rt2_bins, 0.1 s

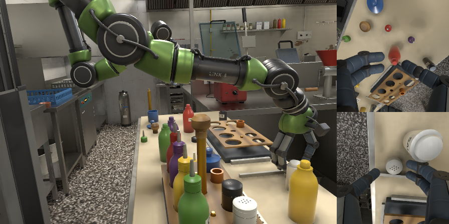R 731 -264 953, 0 1 -100, -98 -20 0, 48, tips 0 -33 145, 12 32 146, -12 32 146. L 508 222 1107, 0 0 -100, 86 51 0, 28, tips 0 23 129, 12 -22 131, -12 -22 131. Base. Camera 367 -790 1238, 9 97 -23, 99 -11 -5

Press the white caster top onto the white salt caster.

0 128 129 128 128 128 128 158 128 128 128 128 128 128 128 128 128 128 128 128 128 128 128 199 128 128 128 128 128 128 128 128 128 128 128 128
